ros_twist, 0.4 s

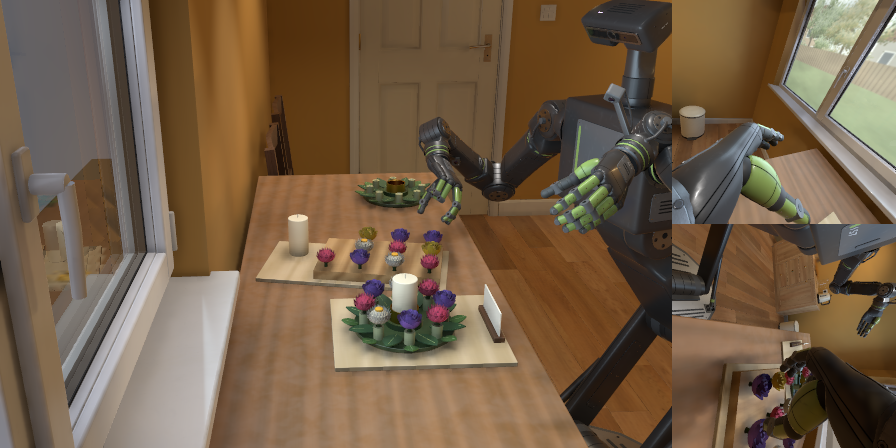R 357 -255 955, 55 21 -81, -35 94 1, 69, tips 15 5 124, 24 89 126, 6 88 125, -10 40 66, -21 39 60. L 441 330 1188, 78 -34 -53, -43 -90 -6, 96, tips 15 12 123, 21 -106 124, 4 -106 125, -13 -107 122, -28 -104 102. Base. Camera 1128 1278 1585, -30 -88 -36, -95 32 -1

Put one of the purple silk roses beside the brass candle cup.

right_twist: {linear: {x: 0.013, y: 0.056, z: 0.002}, angular: {x: 0.00, y: -0.02, z: 0.23}}
right_gripper: {position: 0.069}
right_thumb: {thumb_x: 0.000, thumb_y: 0.000, thumb_z: 0.000}
right_index: {index_x: 0.000, index_y: 0.000, index_z: 0.000}
right_middle: {middle_x: 0.000, middle_y: 0.000, middle_z: 0.000}
right_ring: {ring_x: 0.000, ring_y: 0.000, ring_z: 0.000}
right_little: {little_x: 0.000, little_y: 0.000, little_z: 0.000}
left_twist: {linear: {x: 0.001, y: 0.000, z: 0.000}, angular: {x: 0.00, y: 0.00, z: 0.00}}
left_gripper: {position: 0.096}
left_thumb: {thumb_x: 0.000, thumb_y: 0.000, thumb_z: 0.000}
left_index: {index_x: 0.000, index_y: 0.000, index_z: 0.000}
left_middle: {middle_x: 0.000, middle_y: 0.000, middle_z: 0.000}
left_ring: {ring_x: 0.000, ring_y: 0.000, ring_z: 0.000}
left_little: {little_x: 0.000, little_y: 0.000, little_z: 0.000}
cmd_vel: {linear: {x: 0.000, y: 0.000}, angular: {z: 0.000}}
